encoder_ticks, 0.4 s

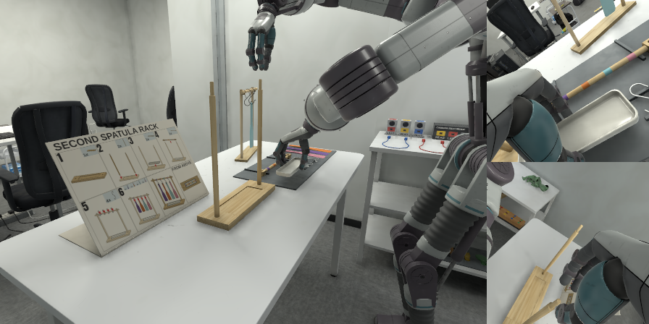R joints 122 25 -110 100 113 -39 -9, 634 129 446, -1 0 -100, 25 97 0, 29, tips 21 33 153, 33 83 154, 9 83 154. L joints 70 36 -99 116 16 -69 83, 534 -11 65, 2 -1 -100, -97 25 -2, 55, tips 22 -18 153, 30 -93 154, 5 -94 154. Torso joints 551. Base. Camera 420 1089 420, 27 -91 -30, -96 -28 -1
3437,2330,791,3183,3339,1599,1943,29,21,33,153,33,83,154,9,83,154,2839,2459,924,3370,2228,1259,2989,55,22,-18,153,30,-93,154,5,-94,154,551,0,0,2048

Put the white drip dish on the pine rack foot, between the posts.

3436,2330,791,3183,3339,1600,1943,29,21,34,153,33,83,154,9,84,155,2887,2578,890,3438,2283,1338,2881,40,23,-36,151,29,-82,153,6,-88,153,551,0,0,2048
